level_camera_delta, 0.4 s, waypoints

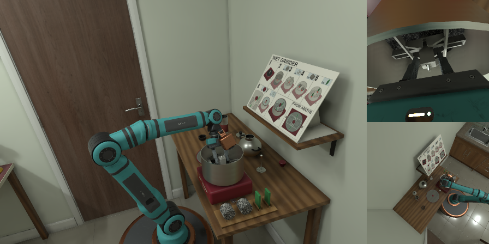R 109 752 1015, 12 88 -46, 97 0 25, 47. Camera 926, -5 45 89, 99 12 0

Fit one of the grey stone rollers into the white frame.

R501421490502501500500
